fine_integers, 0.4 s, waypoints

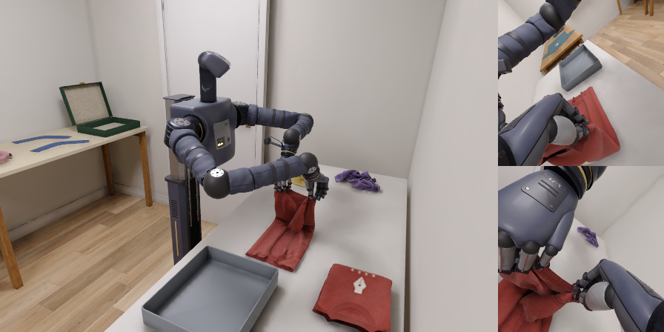R 551 -31 180, 1 11 -99, 7 99 11, 0, tips 15 42 125, 23 54 127, 3 50 126, -13 47 122, -28 49 109. L 409 -34 180, 0 1 -100, -10 100 2, 0, tips 15 -40 125, 21 -53 126, 3 -50 125, -12 -47 122, -28 -48 109. Base. Camera 858 -1148 742, -43 82 -36, 88 47 2
55113,-3085,18040,1170,31317,1771,0,1535,4207,12458,2330,5428,12676,253,5049,12560,-1257,4653,12183,-2787,4877,10949,40944,-3377,17971,1516,-31346,-233,0,1484,-3970,12519,2126,-5280,12636,302,-4971,12510,-1244,-4735,12185,-2763,-4848,10937,0,0,0

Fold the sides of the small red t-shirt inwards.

55241,-8688,17980,1180,31291,2142,0,1902,7429,10849,1885,3262,11710,434,4102,12037,-1257,4646,12183,-2779,4873,10949,41001,-9007,17943,1512,-31354,-367,0,1937,-7392,10869,1910,-3237,11697,490,-4177,12086,-1241,-4775,12176,-2755,-4845,10937,-8,0,0
